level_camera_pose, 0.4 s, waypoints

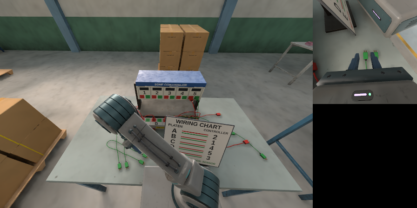R -99 690 277, 62 70 -36, -41 -11 -91, 34. Base. Camera 766, 0 70 71, 100 0 0
R475672319562570464459489409034 B500500500

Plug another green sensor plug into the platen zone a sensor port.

R475672316569565468459499409034
